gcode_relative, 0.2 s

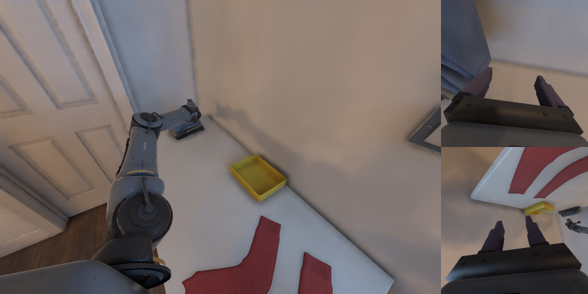R 476 -4 172, 24 78 -57, -95 30 0, 46. L 133 1084 186, -13 98 -15, 5 16 99, 90. Base. Head 80 38. Camera 175 85 599, 14 78 -62, 98 -17 0

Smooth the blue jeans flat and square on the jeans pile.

T2 G91 G1 X-2.3 Y13.7 Z-10.1 A2.3 B-2.2 C0.0 S94.0
